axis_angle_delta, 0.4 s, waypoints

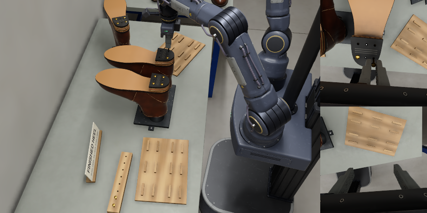R 441 -324 292, 0 1 -100, 1 -100 -1, 82. L 482 -70 283, 0 1 -100, 13 -99 -1, 9. Base. Camera 211 971 1189, 18 -61 -77, -96 -27 -1

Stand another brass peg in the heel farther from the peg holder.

right position: 0.0 0.0 0.0; rotation: -0.14 0.41 0.90 0.1
left position: 0.0 0.0 -0.9; rotation: -0.79 -0.33 -0.52 0.6; gripper: 0.0
base: 0.0 0.0 0.0
